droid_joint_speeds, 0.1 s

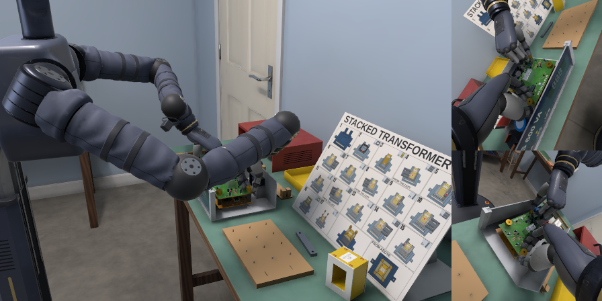R joints 57 22 -49 68 88 -97 -84, 544 -107 890, 0 0 -100, -51 86 0, 15, tips 15 30 124, 23 61 125, 6 59 125, -10 40 66, -21 39 60. L joints 76 31 -99 120 36 -67 72, 451 8 892, 0 0 -100, -87 49 0, 15, tips 15 -31 124, 24 -63 126, 6 -60 124, -10 -40 66, -21 -39 60. Torso joints 707. Base. Camera 244 -1077 1397, 22 90 -37, 97 -24 -2

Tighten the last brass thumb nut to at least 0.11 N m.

[-0.41, 0.38, 0.21, 0.82, -0.40, 0.82, 1.59, 1.00, 0.007, 0.072, -0.027, -0.005, -0.032, -0.015, -0.005, -0.034, -0.014, 0.000, 0.000, -0.010, 0.005, 0.000, -0.011, 0.56, 0.15, -0.55, -0.32, 1.08, 1.47, -1.89, 1.00, 0.005, -0.058, -0.022, -0.002, 0.030, -0.010, 0.000, 0.026, -0.014, 0.000, 0.000, 0.000, 0.000, 0.000, 0.000, 0.001, 0.000, 0.000, 0.00]
